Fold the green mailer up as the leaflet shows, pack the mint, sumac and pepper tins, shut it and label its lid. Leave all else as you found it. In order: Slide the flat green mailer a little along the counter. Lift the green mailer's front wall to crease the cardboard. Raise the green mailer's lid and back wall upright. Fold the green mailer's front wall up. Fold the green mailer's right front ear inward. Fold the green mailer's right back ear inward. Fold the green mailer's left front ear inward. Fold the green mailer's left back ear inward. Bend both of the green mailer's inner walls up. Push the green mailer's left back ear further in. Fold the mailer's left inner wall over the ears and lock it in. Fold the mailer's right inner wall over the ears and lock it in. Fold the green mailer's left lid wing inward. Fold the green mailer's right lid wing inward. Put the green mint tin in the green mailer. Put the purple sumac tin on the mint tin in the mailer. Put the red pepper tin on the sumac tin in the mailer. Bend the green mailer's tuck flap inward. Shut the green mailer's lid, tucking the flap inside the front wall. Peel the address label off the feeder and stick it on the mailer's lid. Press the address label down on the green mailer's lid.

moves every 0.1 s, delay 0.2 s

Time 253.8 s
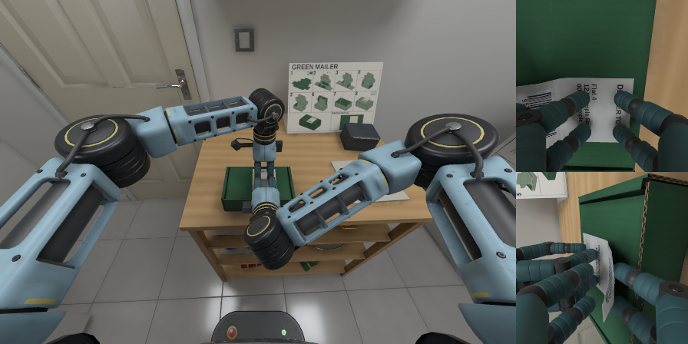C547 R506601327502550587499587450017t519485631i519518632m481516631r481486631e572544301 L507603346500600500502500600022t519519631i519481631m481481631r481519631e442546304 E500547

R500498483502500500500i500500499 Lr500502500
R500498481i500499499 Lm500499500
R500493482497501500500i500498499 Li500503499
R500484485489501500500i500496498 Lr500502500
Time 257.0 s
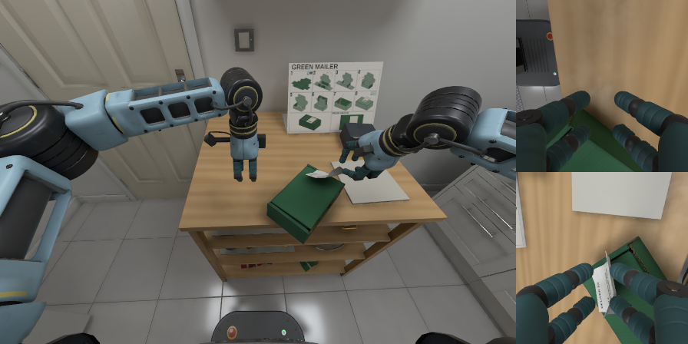C547 R565582333492588546513547413014t519485631i519515631m481515631r481485631e624544255 L492588332501600500502500600022t519519631i519481631m481481631r481519631e422538300 E500547

L438485491
Rm500500499 L437486491
L437486491
L437486491
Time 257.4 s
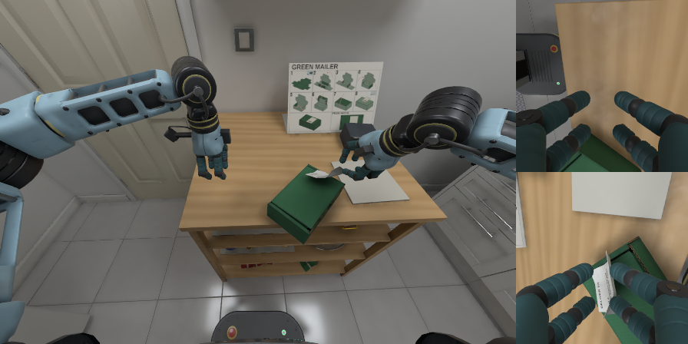C547 R565582333492588546513547413014t519485631i519515631m481515631r481485631e624545255 L472583330501600501502499600022t519519631i519481631m481481631r481519631e405538293 E500547

L448488493
L466492495
hold
Rm500499500
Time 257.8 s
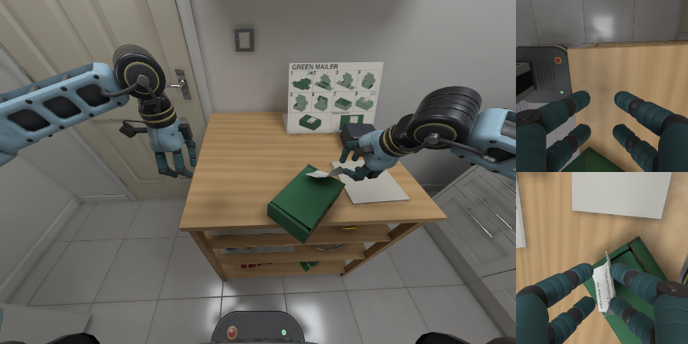C547 R565582333492588546513547413014t519485631i519515631m481515631r481485631e624545255 L453579329501600500502500600022t519519631i519481631m481481631r481519631e393539283 E500547

hold
Rm500499501
Rm500500501
hold
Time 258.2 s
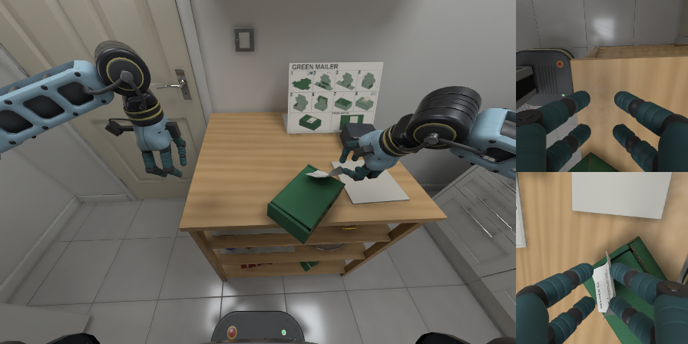C547 R565583333493588546513547413014t519485631i519515631m481515631r481485631e624544255 L449578328500600500502500600022t519519631i519481631m481481631r481519631e391540281 E500547

R499499499
R499499499
hold
hold
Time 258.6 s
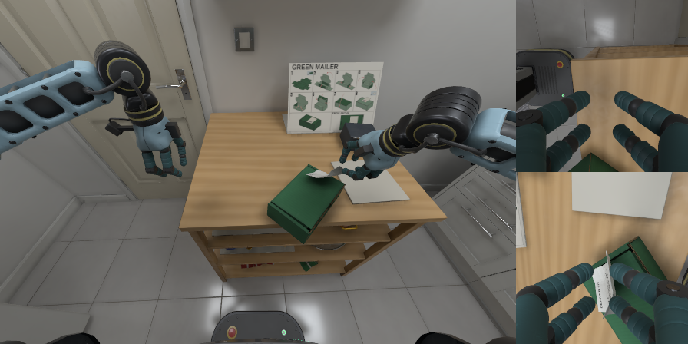C547 R565582333493588546513547413014t519485631i519515631m481515631r481485631e624545255 L449578328500600500502500600022t519519631i519481631m481481631r481519631e391540281 E500547

Rt500488500i500512500m500514500r500487500 Lt500512500i500488500m500488500r500512500
Rt500482500i500518500m500523499r500482500 Lt500514500i500486500m500486500r500514500
Rt500485500m500524498r500484500
Rm500518498
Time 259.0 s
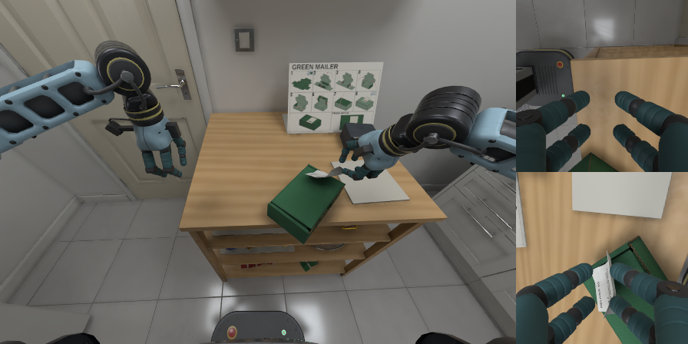C547 R565582333493588546513547413019t519482631i519517631m481517632r481483631e624544255 L449578328500600500502500600026t519521631i519479631m481479631r481521631e391540281 E500547

Rm500511498
Rm500505499
Rm500501499
Rm500498500
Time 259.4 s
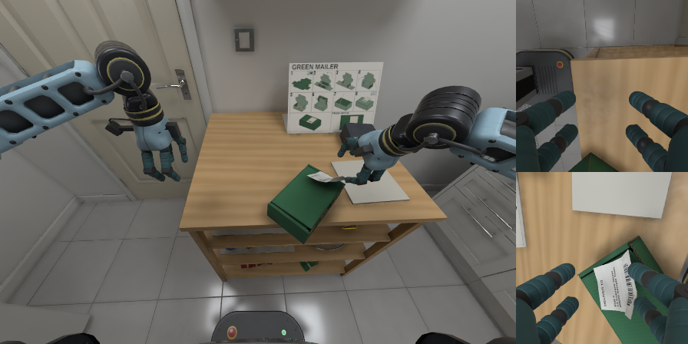C547 R565582333493588546513547413049t519467631i519532631m481541630r481468631e624544255 L449578328500600500502500600049t519533631i519468631m481468631r481532631e391540281 E500547

Rm500495501
Rm500494501
Rm500494501
Rm500494501
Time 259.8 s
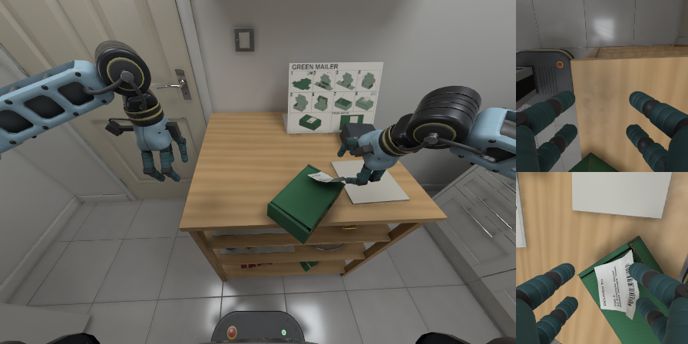C547 R565582333493588546513547413049t519467631i519533631m481541630r481468631e624544255 L449578328500600500502500600049t519533631i519467631m481467631r481533631e391540281 E500547

Rm500495501
Rm500496501
hold
Rm500498500
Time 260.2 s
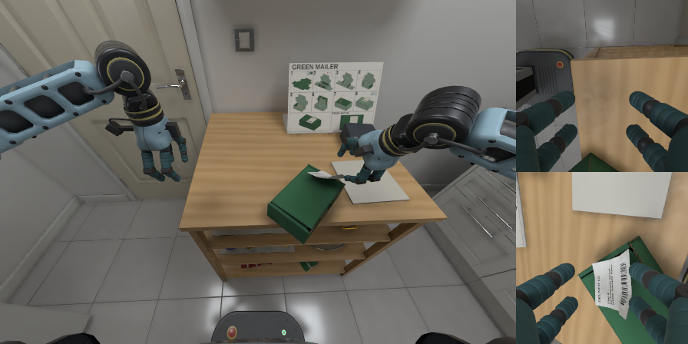C547 R565582333493588546513547413049t519467631i519533631m481534631r481468631e624544255 L449578328500600500502500600049t519533631i519467631m481467631r481533631e391540281 E500547

hold
hold
hold
Rm500501500
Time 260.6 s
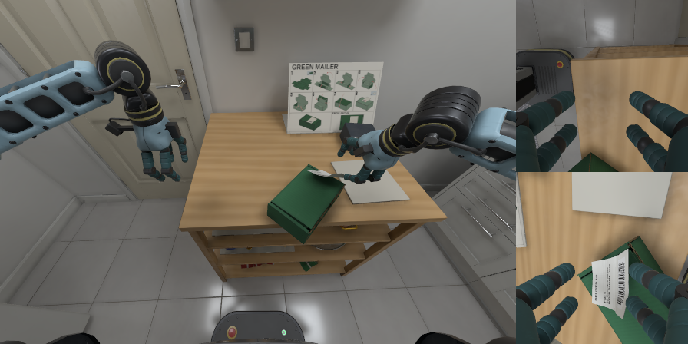C547 R565582333493588546513547413049t519467631i519533631m481532631r481468631e624544255 L449578328500600500502500600049t519533631i519467631m481467631r481533631e391540281 E500547

hold
Lt500504501i500496501m500496501r500504501
Rm500501500 Lt500520501i500480501m500480501r500520501
Rm500501500 Lt500539496i500458495m500458495r500541495
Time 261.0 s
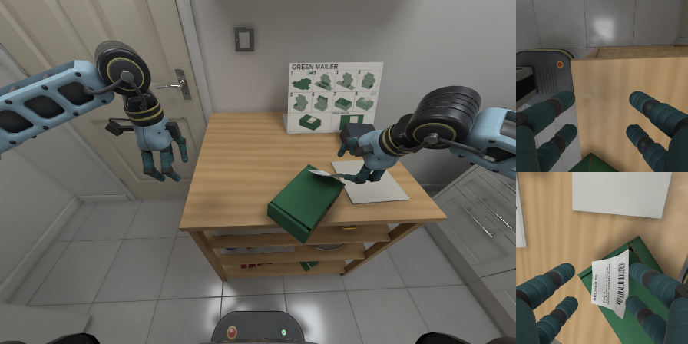C547 R565582333493588546513547413049t519467631i519533631m481532631r481468631e624544255 L449578328500600500502500600049t519533631i519467631m481467631r481533631e391540281 E500547

Lt500551484i500451487m500451487r500553484
Rm500501500 Lt500539483i500458482m500458482r500542482
Rm500501500 Lt500524485i500473484m500473484r500526484
Lr500512490
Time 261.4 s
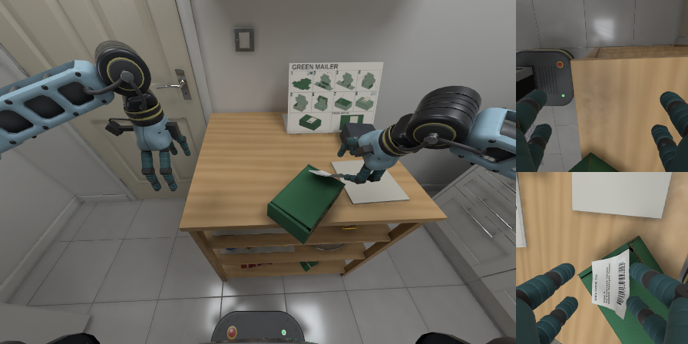C547 R565582333493588546513547413049t519467631i519533631m481532631r481468631e624544255 L449578328500600500502500600112t519571628i519433629m481432629r481568629e391540281 E500547

Rm500501500
Li500498498m500498498
L510501496500497500500e505495504
L528503491500491500500
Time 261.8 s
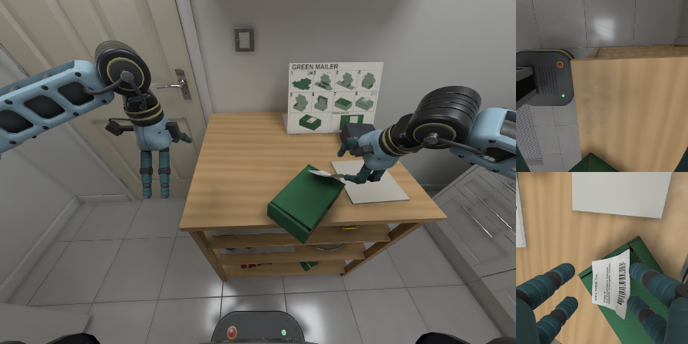C547 R565582333493588546513547413049t519467631i519533631m481533631r481468631e624544255 L449578328500600500502500600112t519594613i519406614m481406614r481594613e391540281 E500547

L545505487500485500500
L555507484500482500500
L559507483500481500500
L560508482500481500500
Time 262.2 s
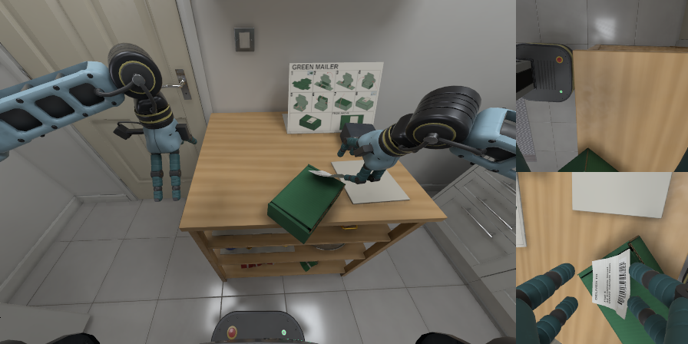C547 R565582333493588546514547413049t519467631i519533631m481533631r481468631e624544255 L456579326500600500494500600112t519595613i519405613m481405613r481594613e394538284 E500547

L560508482500481499500
L559508481500480499500
L559507482500480499500e544491521
L559507482500480499500e547491519
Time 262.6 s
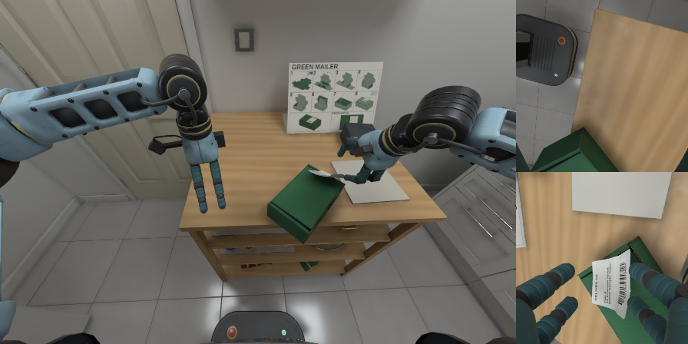C547 R565582333493588546513547413049t519467631i519533631m481533631r481468631e624544255 L475581321499600500473500596112t518595613i519405613m481405613r481594613e405535292 E500547

L560507482500481499500e549491516
L560507482500481499500
L560507482500481499500
Rm500499500 L559508482500480499500
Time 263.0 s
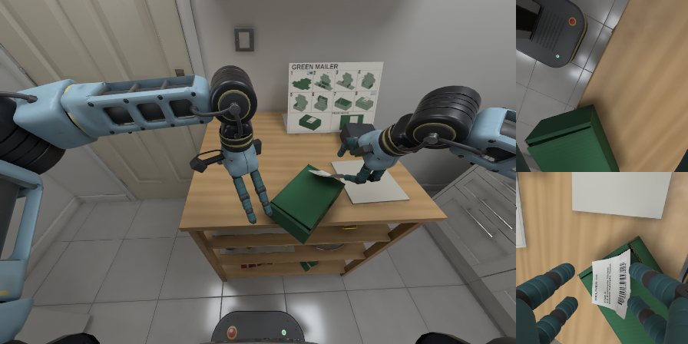C547 R565582333493588546513547413049t519467631i519533631m481533631r481468631e624544255 L494584315499600500452500588112t518595613i519405613m481405613r481594613e420532298 E500547

L557510488501482499500
L553512498501486499500
L548516512501490498500
L544519526
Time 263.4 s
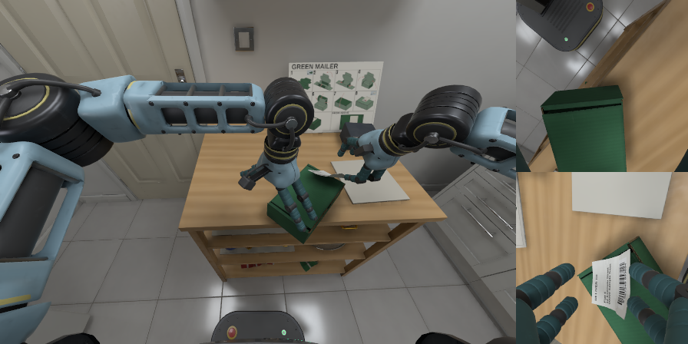C547 R565582333493588546513547413049t519467631i519533631m481533631r481468631e623544255 L513586309499600499434500575112t519595613i519405613m481405613r481594613e438531301 E500547

L533518528
L520512520
hold
hold
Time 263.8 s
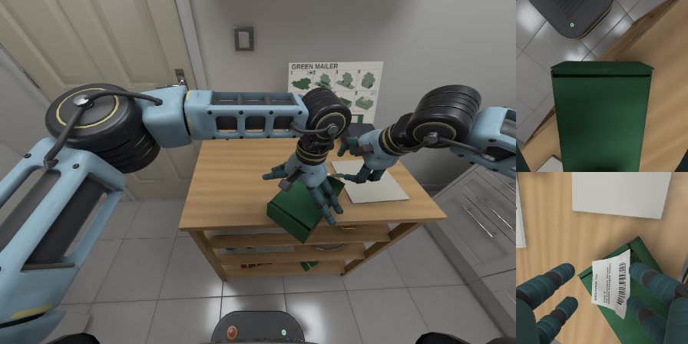C547 R564582333493588546513547413049t519467631i519533631m481533631r481468631e623544255 L528592315499600499428500569112t519595613i519405613m481405613r481594613e453534301 E500547

hold
Rm500501500
hold
hold
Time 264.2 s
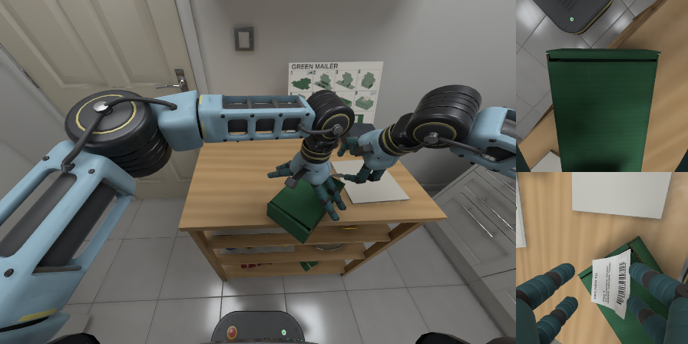C547 R564582333493588547513547413049t519467631i519533631m481533631r481468631e623544255 L531593318500600500428500569112t519595613i519405613m481405613r481594613e456536301 E500547

hold
hold
R499500498t500510500i500490500r500509500 L499509499t500494504i500506504m500506504r500494504
R499500497t500512500i500488500r500512500 L499520499
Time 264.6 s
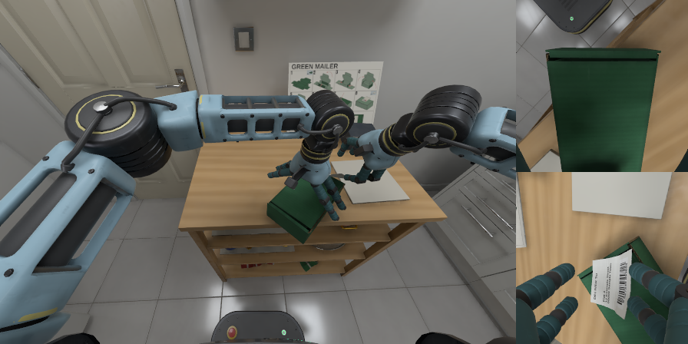C547 R564582333493588546513547413049t519467631i519533631m481533631r481468631e623544255 L531593318500600500428500569112t518595613i519405613m481405613r481594613e456536300 E500547

R499501496t500512500i500488500r500512500 L499528499r500495503
R499501496t500508500i500489500r500512500 L499530500i500499500m500499500r500499501
R499501496t500501499i500497499m500494499r500502499 L499527500t501500500i500501501m500501501
R500501495t500501499i500496498m500490499r500503498 L499523499t500501500
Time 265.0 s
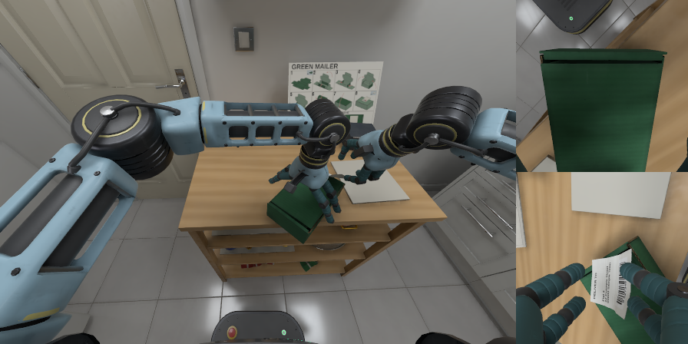C547 R564582332493588547513547413028t519478631i519523631m481533631r481477631e623544255 L531598318500600500428500569112t519588618i519411617m481411617r481587618e456538301 E500547

R500501495t500500499 L499520499
R500501495t500506499i500493498m500490499r500506498 L499518498
R499501495t500505499r500505499 L499512498t500499500
R499501495t500504499m500495499
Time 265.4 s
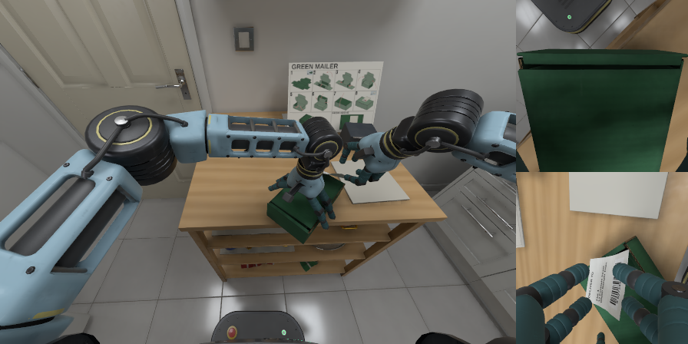C547 R565583331493588547513547413020t519481630i519517630m481526630r481482630e624545254 L531607318500600500428500569112t519588618i519412618m481412618r481588618e456542302 E500547

R499501495t500503499i500496499m500496499r500504499
R500502495t500503500r500503500
Ri500498500m500497500
R500501496t500502500i500498500r500502500
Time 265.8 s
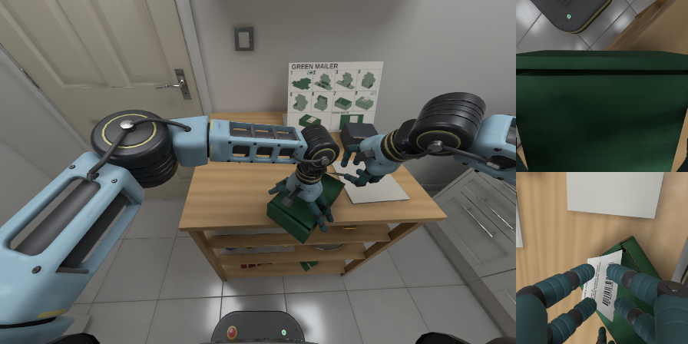C547 R565584330493588547513547413009t519486629i519511629m481519629r481487628e624545253 L531610318500600500428500569112t519587618i519412618m481412618r481588618e457543302 E500547

Rt500502500i500498500m500497500r500502500
Rt500502500i500498500r500503500
Rt500502500i500498500m500498500
Rt500495502i500507503m500499503r500494503
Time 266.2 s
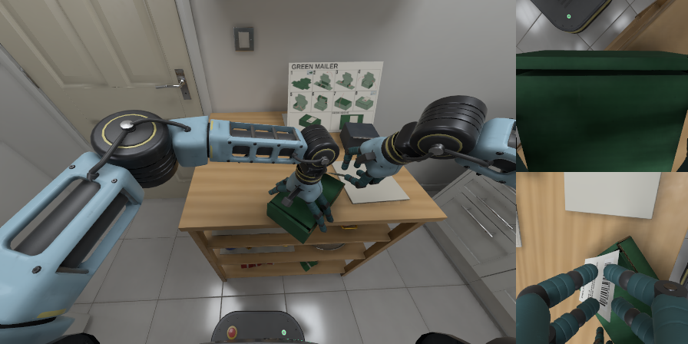C547 R565584329493588546513547413004t519489629i519509628m481516629r481490628e624546252 L531610318500600500428500569112t519587618i519412618m481412618r481588618e456543302 E500547

hold
Rr500494502
Rm500500501
Rt500505500i500496500m500498500r500504500 Lt500495503i500504502m500504502r500496502
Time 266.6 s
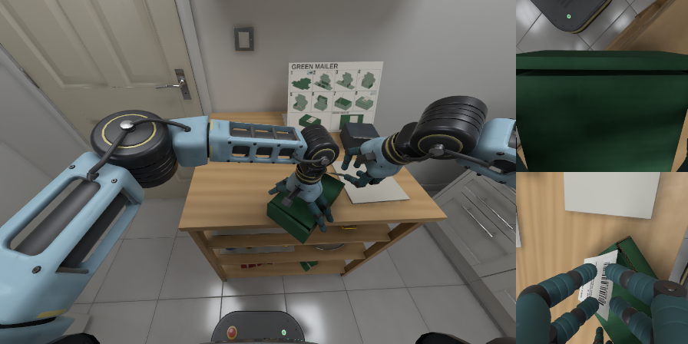C547 R565584329493588546513547413009t519487631i519512630m481515631r481488630e624546252 L531610318500600500428500569112t519587618i519412618m481412618r481588618e456543302 E500547

R499500498i500495500 Lt500494503
Rt500505500i500495500m500499499r500505500 Lt500495503i500504502m500504502r500496502
R499501497t500505500i500495500r500505500 Lt500495503i500504502m500504502r500495502
R499500497t500505500i500495500r500505500 Lt500495504i500505503m500505503r500495503
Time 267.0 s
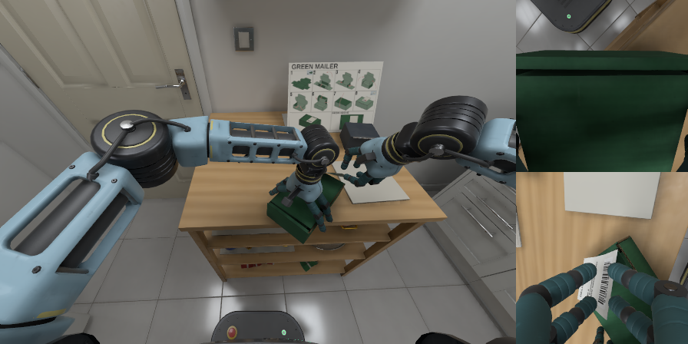C547 R565584329493588546513547413007t519489631i519512631m481514632r481488631e624546252 L531610318500600500428500569112t519583620i519415620m481415620r481585619e456543302 E500547

R499500497t500505500i500495500r500505500 Lt500495504i500505503m500505503r500495504
R499500497t500501499i500497499m500496499r500502499 Lt500501500i500504503m500504503r500495504
R499500497t500502498i500496497m500494498r500503498 Lt500501499i500501501m500501501r500495504
R499501497i500496497 Lt500496502i500502501m500502501r500497501
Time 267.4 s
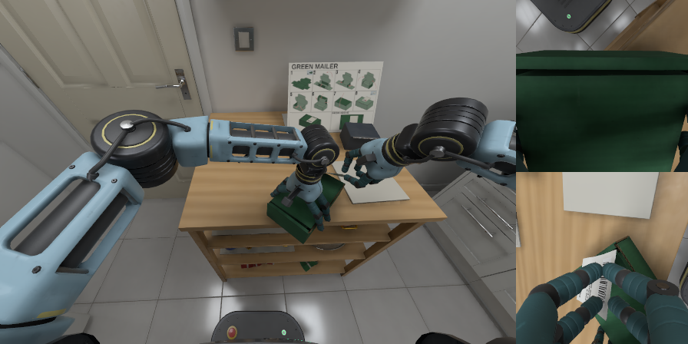C547 R565585328493588546513547413000t519494632i519508632m481513631r481494631e625546251 L531610318500600500428500569112t519578624i519419622m481419622r481580622e456543302 E500547

R499500497t500504499i500495498m500495499r500503499 Lt500491504i500507503m500506503r500493503
Lt500490505i500511505m500511505r500488505
Li500511505m500511505
hold
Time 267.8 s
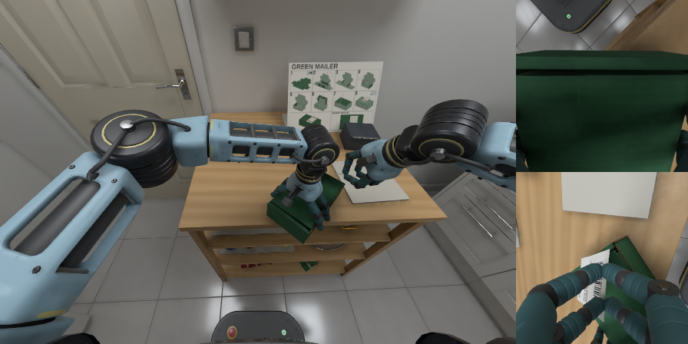C547 R565585328493588546513547413000t519494631i519507630m481509630r481496630e625546251 L531610318500600500428500569112t519578624i519420623m481420623r481578624e457543302 E500547

Li500509505
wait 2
R499497499
R499493499
R499489499 L499500499500500500500
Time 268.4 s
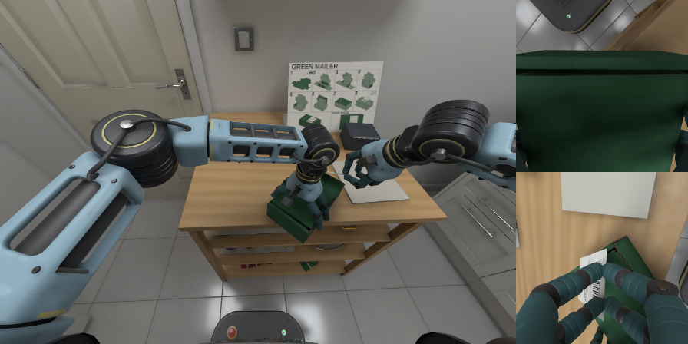C547 R565585327493588546513547413000t519494631i519507631m481509630r481496630e625546251 L531610318500600500428500569112t519577625i519422623m481422623r481577624e457543302 E500547

R499486499
R499483499t500502499
R499481499
R499479499 L496500501500502500500
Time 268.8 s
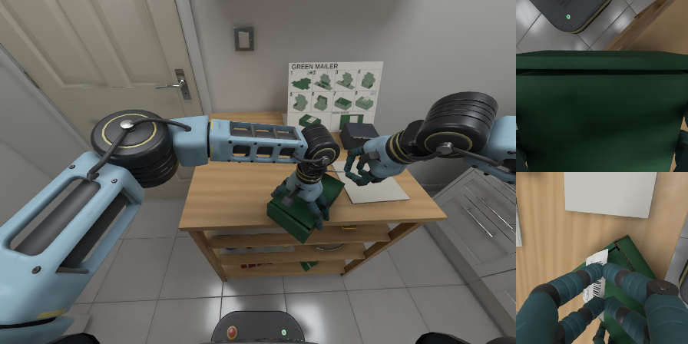C547 R565582327493588546513547413000t519494631i519507631m481509630r481496630e625546251 L531610318500600500428500569112t519577625i519421623m481422623r481577624e457543302 E500547

R499479499i500496498 L493499503500503500500
R499481499 L486499507500506500500
R499484499 L480499511500509500500
L472499515500512500500
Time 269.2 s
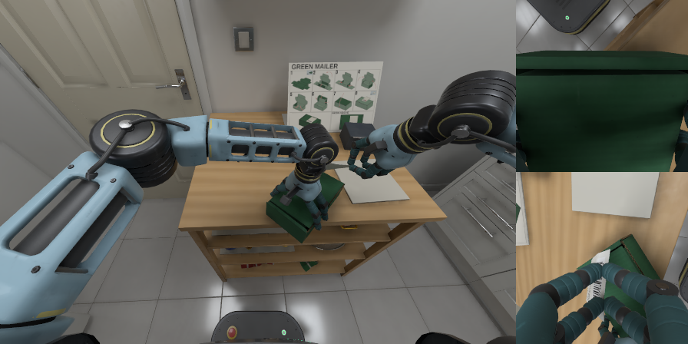C547 R565575327492588546513547413000t519494631i519507631m481509630r481496630e624544252 L530610319500600500429500571112t519576625i519421623m481422623r481576624e456543302 E500547

R499494499 L467500518500514500500t500494503r500490505
L463500520500516500500
L461500522500518500500
L460500523500518500500
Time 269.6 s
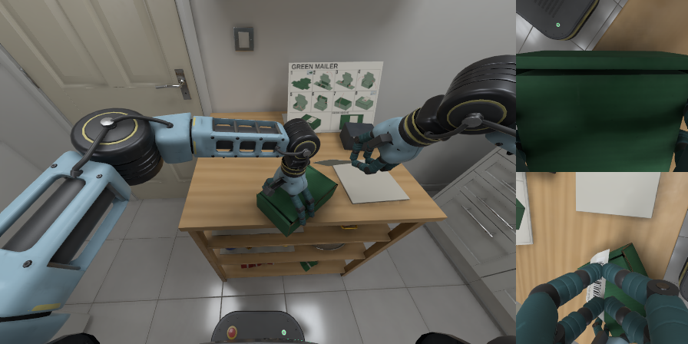C547 R565572327492588546513547413000t519494631i519507631m481509630r481496630e624543252 L521610324500600500440500580112t519576625i519421623m481422623r481576625e449543303 E500547

L459500525500518500500
L461500524500518500500
Rm500498499 L463500523500517500500
L466500520500516500500
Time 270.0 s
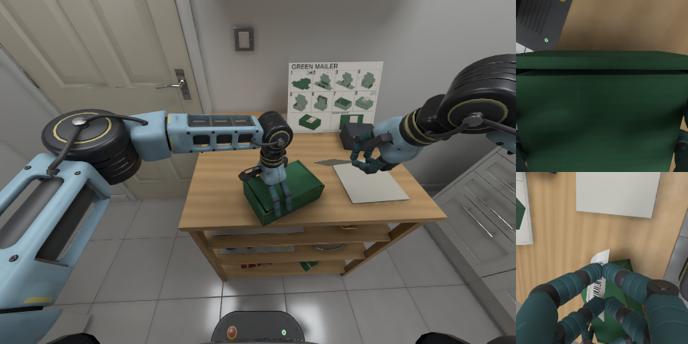C547 R565572327492588547513547413000t519494631i519507631m481509630r481496630e624543253 L509610332500600500457500590112t519576625i519421623m481422623r481576625e439543304 E500547

L469500518500514500500
Rr500502499 L474500516500512500500
Rt500502499 L479500513500509500500
L485500509500507500500
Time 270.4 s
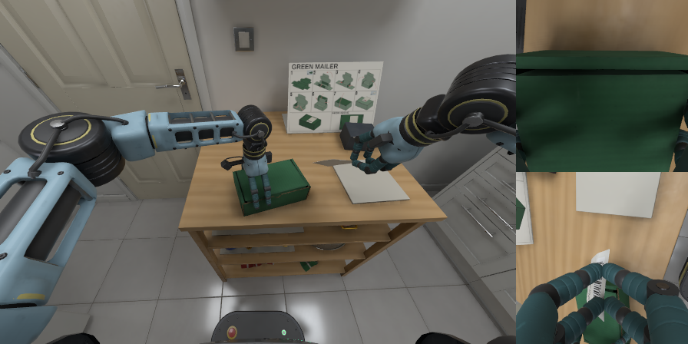C547 R565572327492588546513547413000t519494631i519507631m481509630r481496630e624543252 L499610339500600500475500597112t519576625i519421623m481422623r481576625e432544303 E500547

L489500506500505500500
Ri500497498
hold
L498500500
